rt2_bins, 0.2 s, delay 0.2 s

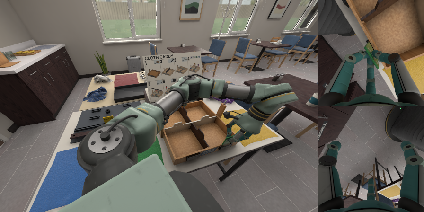R 335 -408 241, 0 0 -100, 0 100 0, 142, tips 0 -82 147, 71 41 147, -71 41 147. L 500 134 110, -20 8 -98, 27 96 3, 0, tips 0 11 147, 5 -4 146, -5 -5 146. Base. Head 58 40. Camera 70 71 546, 40 65 -64, 85 -53 0

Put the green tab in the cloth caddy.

0 128 128 128 128 128 128 0 128 128 128 128 128 128 128 128 128 128 128 125 128 128 128 220 128 128 128 128 128 128 128 128 128 128 128 128 128 128
